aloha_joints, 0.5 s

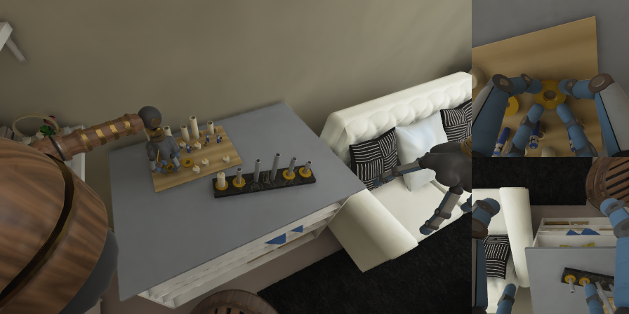R joints 67 98 -93 120 95 -83 -38, 584 -339 279, 2 -1 -100, 0 100 -1, 195, tips 0 -110 179, 109 0 179, 0 109 179, -109 0 179. L joints 86 72 -105 104 69 -80 10, 543 537 29, 0 0 -100, -97 22 0, 41, tips 0 32 178, 31 0 177, 0 -29 177, -29 0 177. Torso joints 386. Base. Head 22 50. Camera 107 29 806, 59 24 -77, 37 -93 0
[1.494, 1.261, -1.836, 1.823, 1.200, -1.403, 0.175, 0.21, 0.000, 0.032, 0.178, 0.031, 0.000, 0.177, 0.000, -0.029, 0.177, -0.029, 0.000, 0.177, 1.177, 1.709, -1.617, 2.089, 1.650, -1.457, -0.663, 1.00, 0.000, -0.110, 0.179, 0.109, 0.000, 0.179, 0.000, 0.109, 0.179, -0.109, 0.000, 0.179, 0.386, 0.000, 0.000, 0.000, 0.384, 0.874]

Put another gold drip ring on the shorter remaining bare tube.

[1.495, 1.262, -1.835, 1.826, 1.202, -1.406, 0.177, 0.10, 0.000, 0.017, 0.171, 0.011, 0.000, 0.167, 0.000, -0.010, 0.167, -0.007, 0.000, 0.167, 1.177, 1.709, -1.616, 2.089, 1.650, -1.457, -0.663, 1.00, 0.000, -0.110, 0.179, 0.109, 0.000, 0.179, 0.000, 0.109, 0.179, -0.109, 0.000, 0.179, 0.386, 0.000, 0.000, 0.000, 0.384, 0.874]
